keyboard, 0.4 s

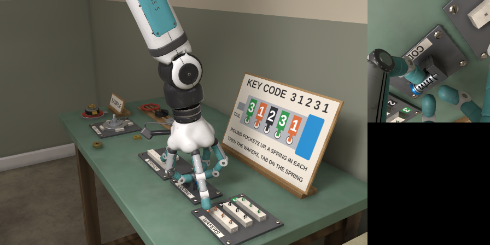R 31 399 700, 15 99 7, 90 -17 41, 26, tips 0 -21 133, 111 -36 131, 12 17 132, -12 17 133, -113 -36 129. Base. Camera 426, 0 36 93, 100 0 0

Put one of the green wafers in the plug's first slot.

> a4 w2 q3
